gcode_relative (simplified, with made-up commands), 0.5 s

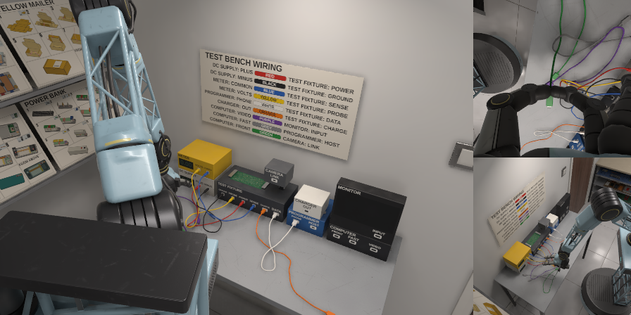R 583 146 132, 11 -6 -99, 98 -13 12, 0, tips 0 -14 158, 30 123 158, 0 6 160, -30 125 156. Base. Camera -403 -237 975, 85 12 -52, 15 -99 2

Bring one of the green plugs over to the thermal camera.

G91 G1 X5.1 Y-12.8 Z139.1 A-3.8 B0.4 C12.7 S0.0
